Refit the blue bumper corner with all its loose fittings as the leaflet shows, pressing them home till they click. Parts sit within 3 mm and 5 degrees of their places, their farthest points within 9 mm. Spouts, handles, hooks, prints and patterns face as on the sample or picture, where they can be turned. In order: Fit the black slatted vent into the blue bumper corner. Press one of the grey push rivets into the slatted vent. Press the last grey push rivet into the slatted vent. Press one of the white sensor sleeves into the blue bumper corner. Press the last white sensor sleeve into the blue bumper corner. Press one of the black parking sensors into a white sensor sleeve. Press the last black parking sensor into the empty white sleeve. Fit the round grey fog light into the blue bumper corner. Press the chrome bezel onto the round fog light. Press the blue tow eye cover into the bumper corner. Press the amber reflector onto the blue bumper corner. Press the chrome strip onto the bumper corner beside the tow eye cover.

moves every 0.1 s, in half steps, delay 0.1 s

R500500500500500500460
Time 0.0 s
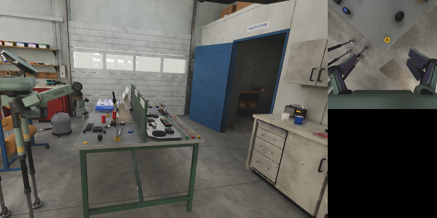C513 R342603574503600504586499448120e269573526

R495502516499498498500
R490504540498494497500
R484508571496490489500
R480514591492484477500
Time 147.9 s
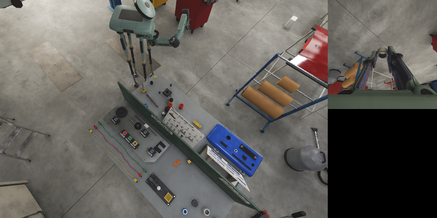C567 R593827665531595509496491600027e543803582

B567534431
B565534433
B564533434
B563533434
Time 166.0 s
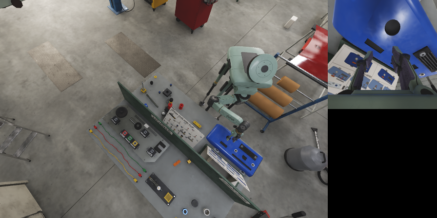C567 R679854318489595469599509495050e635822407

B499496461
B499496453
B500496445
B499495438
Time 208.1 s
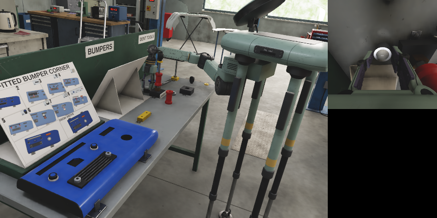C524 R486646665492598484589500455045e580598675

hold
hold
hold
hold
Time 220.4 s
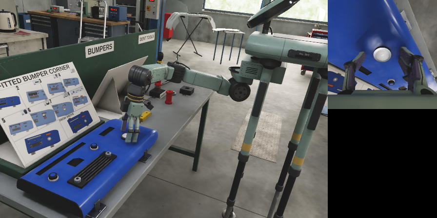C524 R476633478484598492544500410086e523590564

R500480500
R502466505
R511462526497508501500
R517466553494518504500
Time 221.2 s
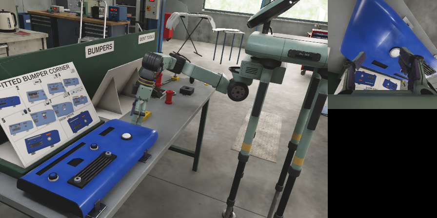C524 R483621496474595485521490403086e524584586

R540468612483556499500e536488615
R540472608486556492500e537492593
R538476607488560488500
R536480606488560488500
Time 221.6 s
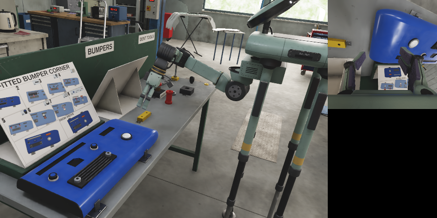C524 R491614520468593485481478404086e532581611

R534484599489558489500
R534484599489560489500
R534486595489558491500
R533488596488560493500
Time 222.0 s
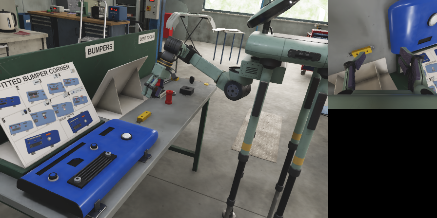C524 R499611541468594490442472424086e542578628

R532492594488560493500
R530492593490560494500e560502558
R530494593490560494500
R529496590489558495500
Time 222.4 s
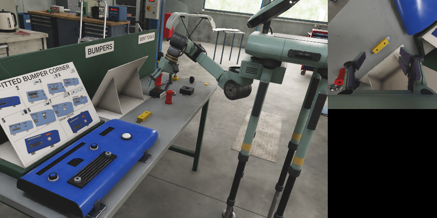C524 R506609560469595495414470458086e556578642

R531500591491558496500
R531500591491560496500
R531502591490560498500
R530504593490560498500
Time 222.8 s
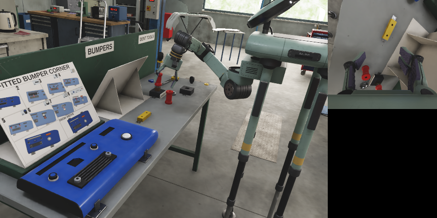C524 R512608580470595501405470501086e571579652

R529506590492558499500
R529508590491558501500
R530512593493560501500
R530514595493558501500
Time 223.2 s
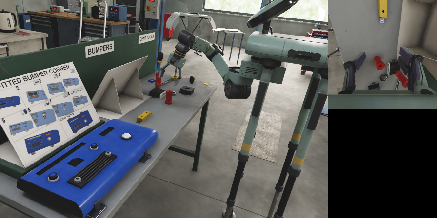C524 R519610599471595506414471543086e589581660

R531516597493560501500e597498512
R530518599492558503500e602490504
R529520601494558504500e593496500
R530526606494560504500
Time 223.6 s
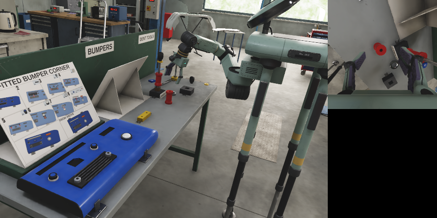C524 R525614620474596513442473577086e609581663

R528532605491558505500
R526536609489556506500
R524544610482554506500
R520554604474550504500
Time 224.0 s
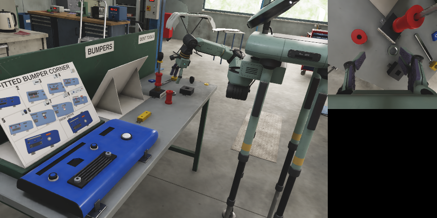C524 R531621643476596516480479596086e626586663

R510566591472544505500
R501574574474538504500
R495568548484526502500
R492552520493514501500
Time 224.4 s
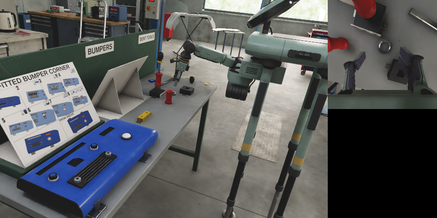C524 R533635661477597504511499599086e635598663

R493528506
hold
hold
hold
hold
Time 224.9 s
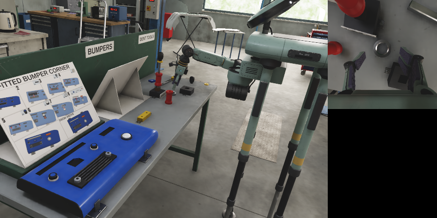C524 R532640662476597503514500599086e635602664

R496516500500500500490
R491530501
R489540500
R489540500
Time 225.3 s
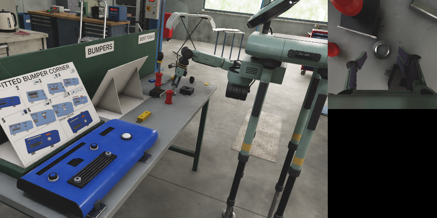C524 R531644663476597503515500599076e634603664

R491534501
R493526501
R497512501
hold
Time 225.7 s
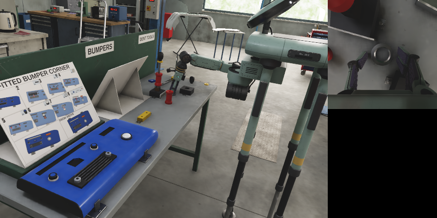C524 R529651663476597503514500599076e633607664

hold
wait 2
R502502501
hold
hold
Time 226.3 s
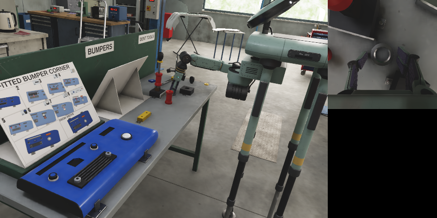C524 R530651663476597503514500599076e633607664

hold
R501500498500500500474
hold
hold
hold
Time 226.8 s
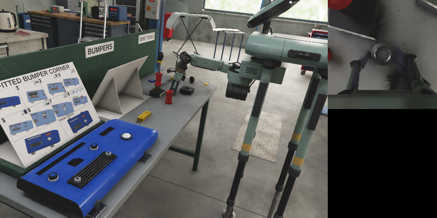C524 R530651663476597503514500599065e633607664

hold
hold
hold
hold
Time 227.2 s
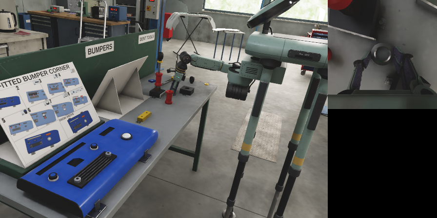C524 R530651663476597503514500599058e633607664

hold
hold
R500488500
R500466500
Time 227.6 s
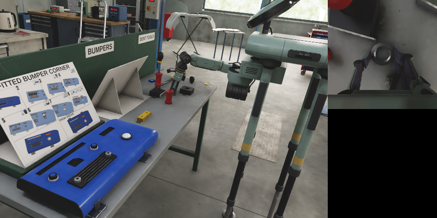C524 R530651663476597503514500599058e633607664

R503442488504498500500
R508418471513494499500
R510412446520492498500e491440496
R508416419525492497500
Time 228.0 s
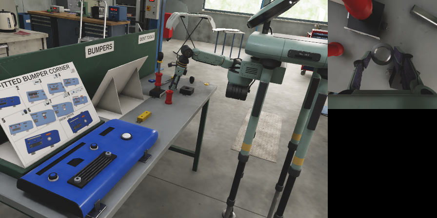C524 R531637659476597509512494599058e633600664

R498432395520488498500
R488446384509486499500
R477458378500484500500
R467466376496482500500
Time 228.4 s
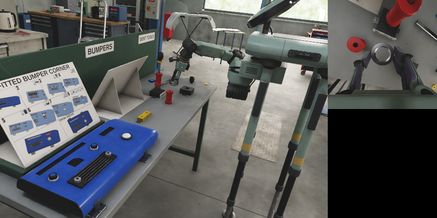C524 R530624637476595518504482598058e626586663

R462470373493480501500
R459474375490480502500
R454476377492480503500
R451480378492478503500
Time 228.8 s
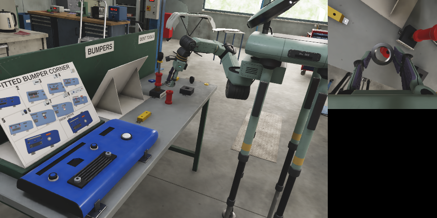C524 R522617611473596511490485598058e609578662

R450482377493478501500e377496477
R451484380493478501500e373510473
R447486378495478502500e381496459
R449488379494480504500e387498448
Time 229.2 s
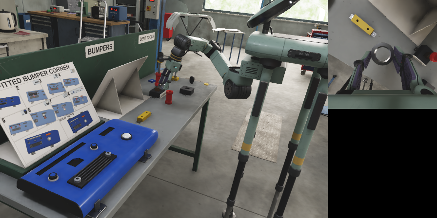C524 R511614585471596503475489596058e584575656

R450488381494480504500e385514443
R447490383496478505500e393508434
R448494381497478503500e408492425
R449494379497480503500e415494419
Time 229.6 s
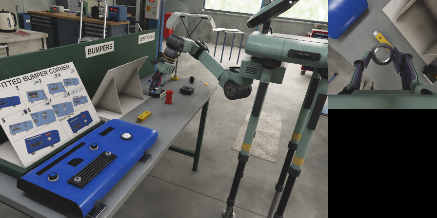C524 R500611560469595496460491591058e560575644

R451496380496480505500e411520417
R451498380496480505500e416526411
R451502378496480505500e429514405
R454504377496482505500e442504404
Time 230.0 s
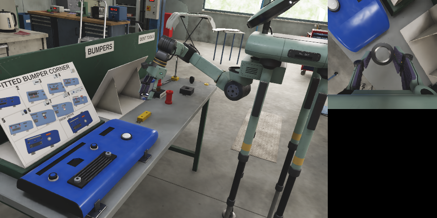C524 R490611534469595489447492585058e542576625

R458508378496482505500e451504404
R459512375496482505500e456506397
R464518379498484499500e460516392
R467524376498484488500e464522379
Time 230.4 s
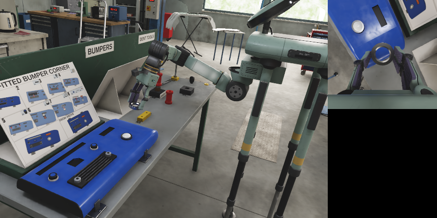C524 R482613508470594484437493577058e530577604

R474536385500486485500
R481546390502488484500
R488552415502490490500
R494552448502494496500
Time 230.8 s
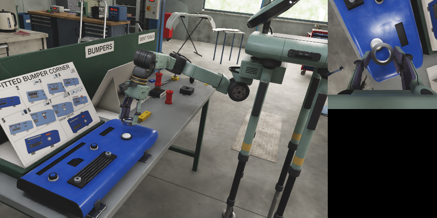C524 R477620484483597483429500571058e524582577

R497540477
R499520493
hold
hold
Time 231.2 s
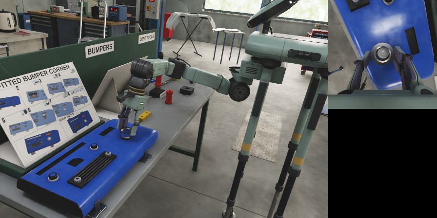C524 R477627478483597483428500569058e523586570

hold
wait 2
R499502502503498499500
R499504502
R500506500
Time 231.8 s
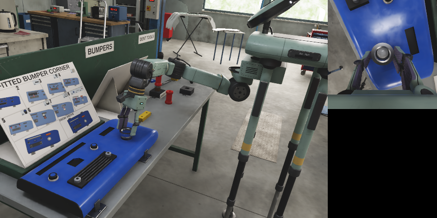C524 R477628479484597484427500569058e523586570

R500510500
R500512500
R500512500
R500510500
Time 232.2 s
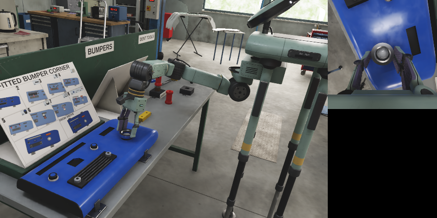C524 R477630479484597484427500569058e523587570

R499510502
R499512502
R500512500
R500508500
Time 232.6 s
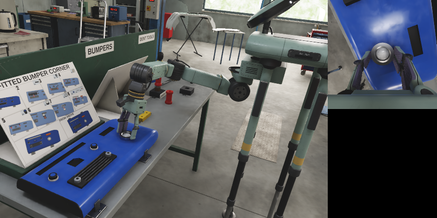C524 R477632479484597483427499569058e523588570

hold
hold
R500500500500500500500
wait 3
R500502500500500500513
R500504500
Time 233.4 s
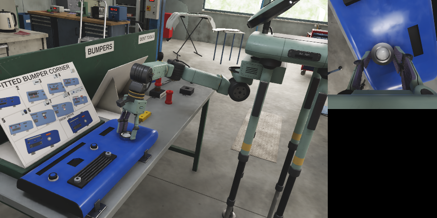C524 R477632479484597483427500569058e523588571

R498506499
R498504499502500501500
hold
hold
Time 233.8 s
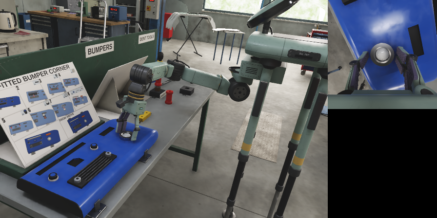C524 R477633479483597484427499569071e523589570

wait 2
R500498500501500498500
R500488500504500495500
R500482500508500492500
R499482497514500486500
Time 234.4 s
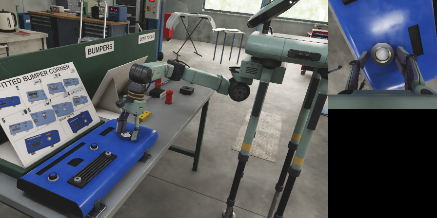C524 R476632479485598485428499569071e523588569

R497486497518500482500
R495492496518500482500
R497496497515500485500
hold
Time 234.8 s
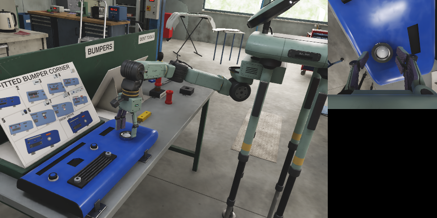C524 R476629478497600496427500569071e526586555

hold
R500500500502500501500
hold
hold
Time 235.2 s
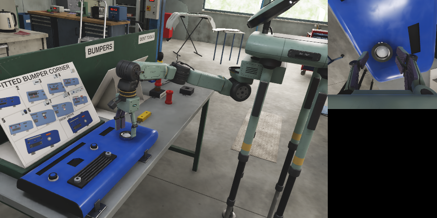C524 R476629478500600500427500569071e527586550

R499498502500500500471
hold
hold
hold
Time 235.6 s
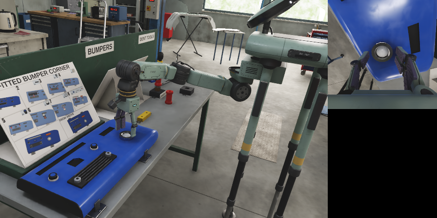C524 R476628478500600500427500569065e527586549

R500504500
R500510500
R500518500
R500522500
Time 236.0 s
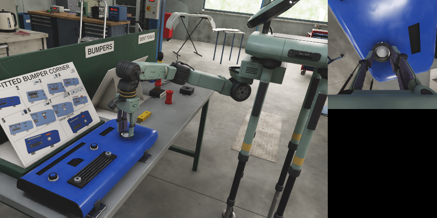C524 R476629478500600500427500569042e527587550

R500524500
R500532500
R498536499
R498538499
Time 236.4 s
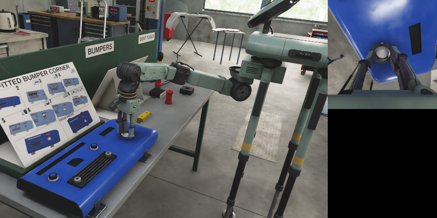C524 R476630478499600500427500569043e527587551

hold
hold
R500526500
R500514500
R500504500
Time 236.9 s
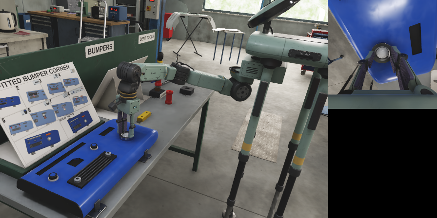C524 R476630478499600500427500569043e527587550

R500496500
R500488500
R500484500
hold
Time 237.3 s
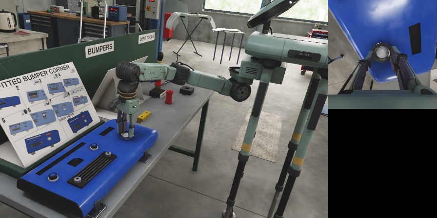C524 R476629478500600500427500569042e527587550

R500498500
hold
hold
R499482508500500500520
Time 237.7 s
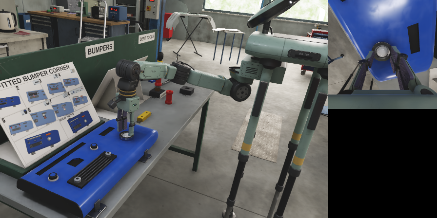C524 R476628478500600500427500569042e528586549

R495464522498500504500
R490446544492500514500
R486436564483500525500
R484428580477500538500
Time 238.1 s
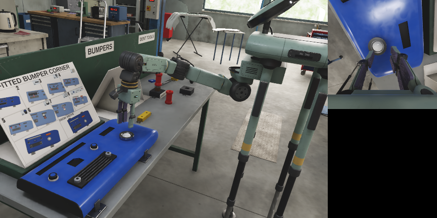C524 R474620484493600497427498569042e527582556

R483426586476500542500
R486424592484498532500
R485426593495498517500e519486590
R483426597503500508500e514496560
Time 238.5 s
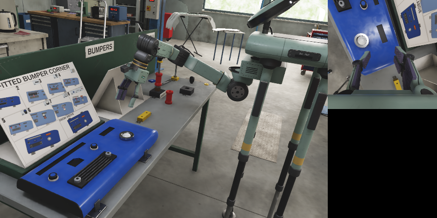C524 R471604503468593483429488569062e528574589

R483428603507502503500e517490548
R483430603508502501500
R484430606508500501500
R485434604509500499500
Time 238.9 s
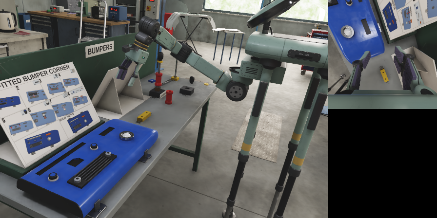C524 R468588525465593487430483569062e532571601

R485440602511502500500
R488450586
R490462572
R494480541502500501500
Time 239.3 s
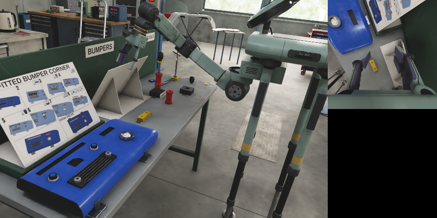C524 R465576545464593492430479568062e538565608

R497494512
hold
hold
B500500499
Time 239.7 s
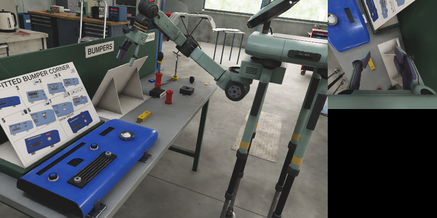C524 R464574548464593492430479568062e539564609

B504496491
B510489476
R500500504500500500500 B517482459
B523476446
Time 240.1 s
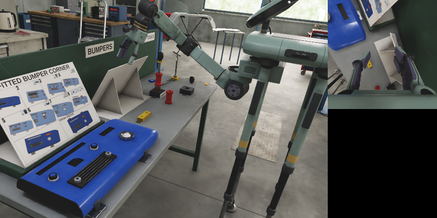C524 R463574560464593495433478571062e540564615

B526472438
B527470435
B526471437
B524474443
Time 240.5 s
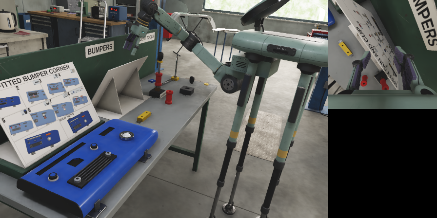C524 R463574612463593501447478582062e548564650

B519480454
B512487471
R500500496 B505495488
hold
